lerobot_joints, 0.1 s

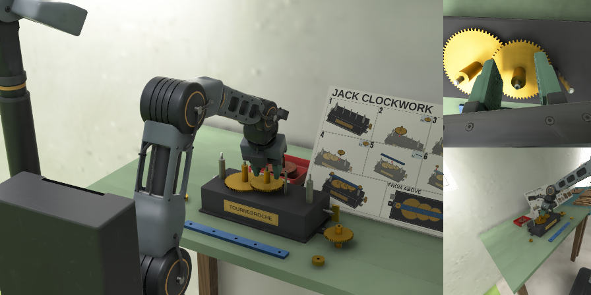R joints 1 12 106 6 39 -13, 549 1 124, 39 6 -92, 14 -99 0, 40. Torso joints 378. Base. Camera -885 -710 893, 79 46 -41, 49 -87 -3
{"j1.pos": 1.4, "j2.pos": 11.9, "j3.pos": 105.8, "j4.pos": 5.9, "j5.pos": 39.3, "j6.pos": -13.3, "grip.pos": 42, "t1.pos": 377.6, "forward.pos": 0.0, "left.pos": 0.0, "turn_left.pos": 0.0}

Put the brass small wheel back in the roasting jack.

{"j1.pos": 2.9, "j2.pos": 8.5, "j3.pos": 104.9, "j4.pos": 5.2, "j5.pos": 43.6, "j6.pos": -12.0, "grip.pos": 42, "t1.pos": 377.7, "forward.pos": 0.0, "left.pos": 0.0, "turn_left.pos": 0.0}
